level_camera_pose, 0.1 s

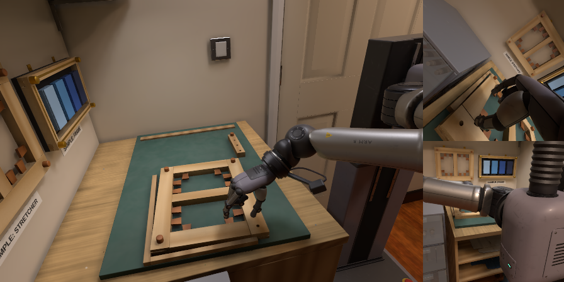R 33 378 373, -27 96 -7, -93 -28 -25, 34, tips 12 7 104, 13 71 105, 5 36 62, -8 34 55. Base. Camera 449, -4 46 88, 100 8 0
R508594343473596493407472475034t500500500i500500500m500500500r500500500 B500500500

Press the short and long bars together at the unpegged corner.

R516597344472596492408471474034t501500500m500500499
